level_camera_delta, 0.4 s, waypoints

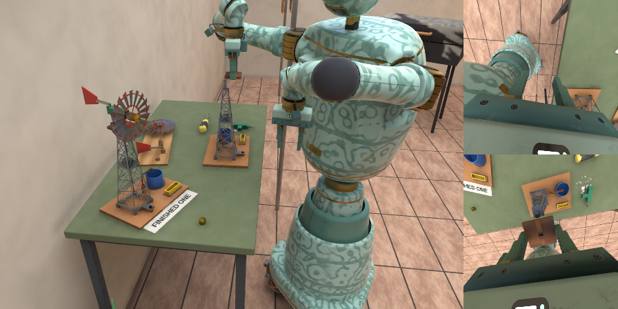R 8 389 1198, 1 100 0, 8 0 100, 55. L 180 537 962, 0 100 -2, -96 0 28, 50. Base. Camera 729, 0 51 86, 100 0 0

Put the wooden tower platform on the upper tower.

R471507504501500501490 L500500500 B500500500
